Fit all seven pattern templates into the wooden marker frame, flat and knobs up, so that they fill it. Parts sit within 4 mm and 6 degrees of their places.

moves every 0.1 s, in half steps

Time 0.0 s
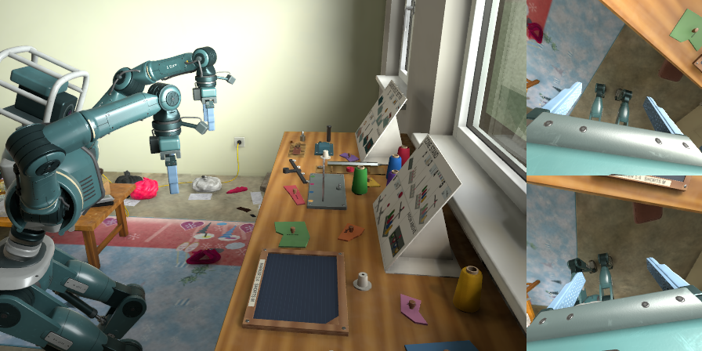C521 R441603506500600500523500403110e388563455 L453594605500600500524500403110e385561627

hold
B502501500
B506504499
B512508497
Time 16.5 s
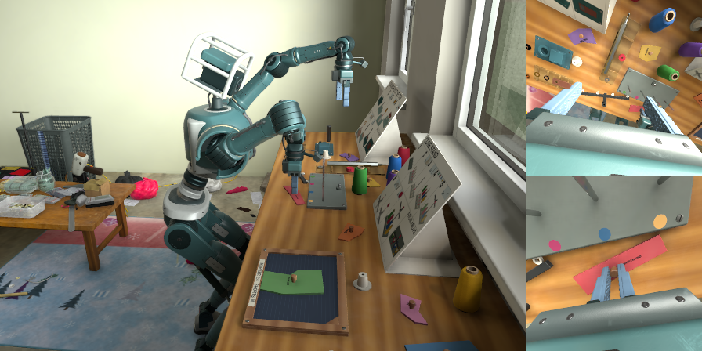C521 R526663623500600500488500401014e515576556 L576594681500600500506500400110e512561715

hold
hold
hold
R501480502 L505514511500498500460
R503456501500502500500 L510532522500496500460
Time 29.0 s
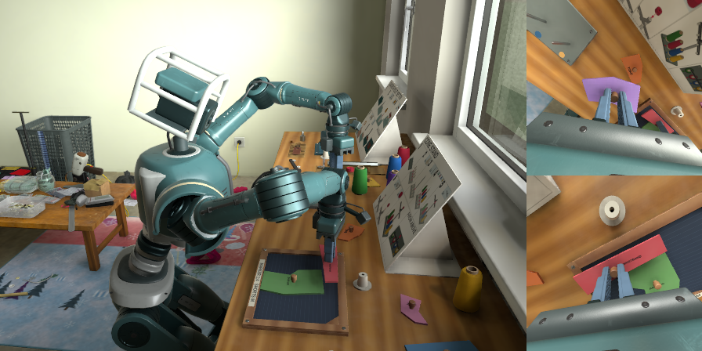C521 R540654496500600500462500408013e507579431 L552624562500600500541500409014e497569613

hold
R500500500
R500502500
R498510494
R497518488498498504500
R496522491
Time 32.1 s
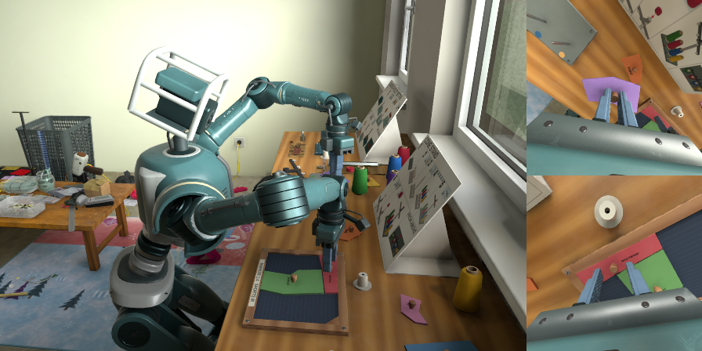C521 R540656494501600500459501409046e507581430 L552624562500600499541500409014e497569613

R504436466500542500500
R510454440500562500500
R522480422500576500500
R540498424500582500500
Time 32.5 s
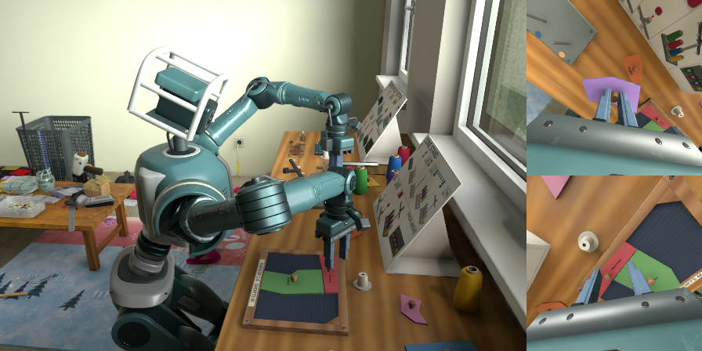C521 R542648483501600501428501431046e498581423 L552624562500600499542499409014e497569613

R555502436498582501500
R565500451498582501500
R572500456500582500500e516500513
R575500461500582500500e522500519
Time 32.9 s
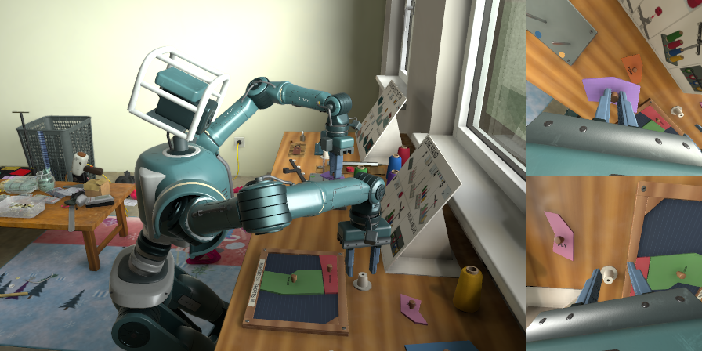C521 R557648471500600501400500492046e499581423 L552624562500600499542499409014e497569613

R576502463500582500500
R580500465499580498500
R580500465499576498500
R572500468499564498500
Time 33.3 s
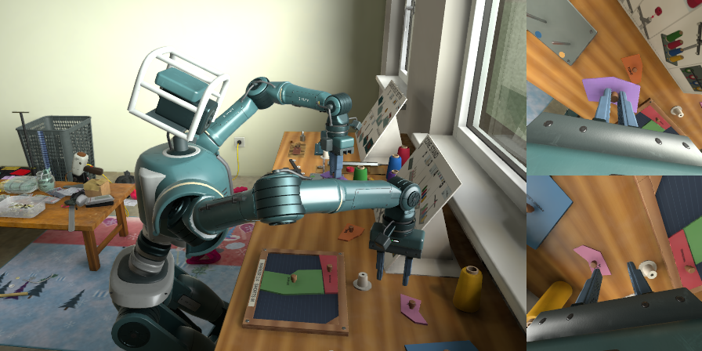C521 R573648463500600501411500547046e506580429 L552624562500600500542500409014e497569613

R563502472500550500500
R549504479500534500500
R535504484499522498500
R519502492499512498500
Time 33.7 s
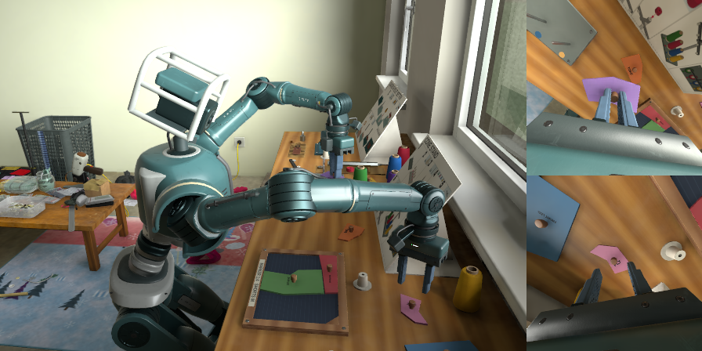C521 R582649459500600500425500566046e512582435 L552624562500600500541500409014e497569613

hold
hold
hold
R498518501500500500492
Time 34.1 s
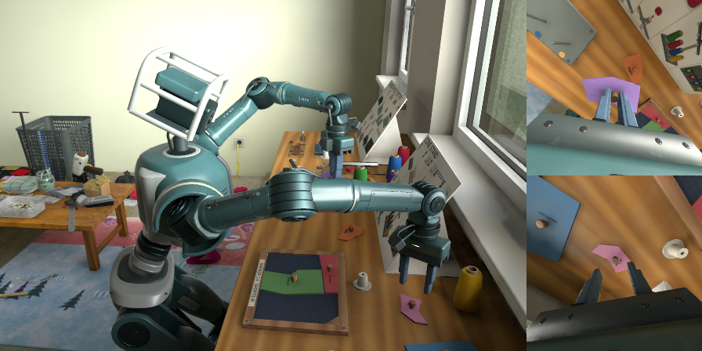C521 R583649459501600500425500566045e512582436 L552624562500600499542500409014e497569613

R499538503502500499486
R499552503
R499554503500500500492
R498546501
